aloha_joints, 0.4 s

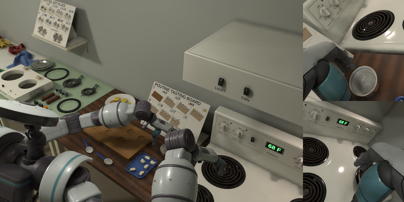R joints 109 122 -55 132 -101 92 -121, 341 -639 327, -1 0 -100, 63 -78 0, 119, tips 21 -14 152, 30 130 154, 6 130 155. L joints 93 0 -67 87 55 -76 17, 671 -338 94, -1 1 -100, -49 87 1, 91, tips 21 -2 153, 34 -114 155, 9 -113 155. Torso joints 455. Camera -456 -780 1248, 74 34 -58, 41 -91 -1
[1.629, -0.007, -1.162, 1.515, 0.952, -1.318, 0.298, 0.77, 0.021, -0.002, 0.153, 0.034, -0.114, 0.155, 0.009, -0.113, 0.155, 1.901, 2.126, -0.962, 2.296, -1.755, 1.602, -2.104, 1.00, 0.021, -0.014, 0.152, 0.030, 0.130, 0.154, 0.006, 0.130, 0.155, 0.455]

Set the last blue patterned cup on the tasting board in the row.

[1.678, -0.035, -1.232, 1.482, 0.972, -1.260, 0.347, 0.77, 0.021, -0.002, 0.153, 0.034, -0.113, 0.155, 0.009, -0.113, 0.155, 1.903, 2.126, -0.961, 2.295, -1.752, 1.601, -2.105, 1.00, 0.021, -0.014, 0.152, 0.030, 0.130, 0.154, 0.006, 0.130, 0.155, 0.454]
